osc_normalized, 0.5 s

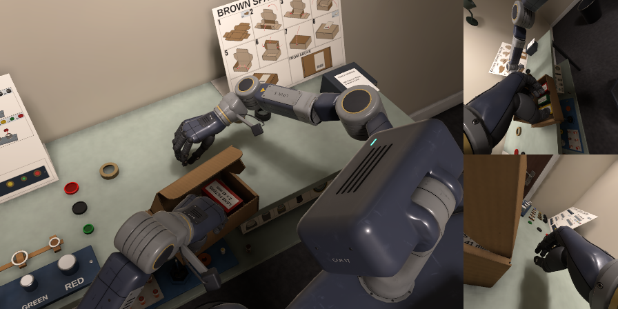R 624 22 855, 1 47 -88, 1 88 47, 4, tips 15 37 124, 21 57 126, 4 57 125, -13 57 122, -27 59 109. L 322 118 997, 22 -3 -97, -34 93 -11, 35, tips 15 -22 124, 21 -72 126, 4 -72 126, -13 -72 122, -27 -75 109. Base. Camera -99 283 1758, 57 -31 -76, -50 -87 -2

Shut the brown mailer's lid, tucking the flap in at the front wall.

[-0.001, 0.006, -0.015, 0.000, 0.000, 0.000, 0.90, 0.000, 0.000, 0.000, 0.000, 0.000, 0.000, 0.000, 0.000, 0.000, 0.000, 0.000, 0.000, 0.000, 0.000, 0.000, 0.035, -0.083, -0.725, 0.240, 0.115, -0.512, 0.27, 0.000, 0.000, 0.000, 0.000, 0.000, 0.000, 0.000, 0.000, 0.000, 0.000, 0.000, 0.000, 0.000, 0.000, 0.000, 0.000, 0.000, 0.000]
